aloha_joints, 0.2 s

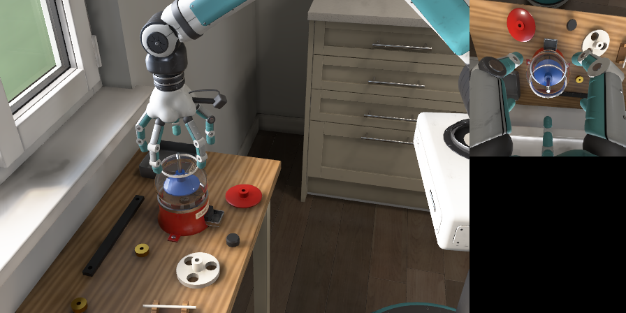R joints 2 35 88 0 58 -36, 655 -19 191, -1 0 -100, 83 56 -1, 131, tips 0 -74 147, 69 -23 147, 43 59 147, -43 59 147, -70 -23 147. Torso joints 654. Base. Camera 384 862 801, 14 -81 -57, -99 -14 -4
[0.032, 0.606, 1.534, -0.005, 1.008, -0.622, 0.83, 0.000, -0.074, 0.147, 0.069, -0.023, 0.147, 0.043, 0.059, 0.147, -0.043, 0.059, 0.147, -0.070, -0.023, 0.147, 0.654, 0.000, 0.000, 0.000]

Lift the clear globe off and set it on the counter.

[0.031, 0.670, 1.554, -0.003, 0.918, -0.623, 0.83, 0.000, -0.074, 0.147, 0.070, -0.023, 0.147, 0.043, 0.060, 0.147, -0.043, 0.060, 0.147, -0.070, -0.023, 0.147, 0.654, 0.000, 0.000, 0.000]
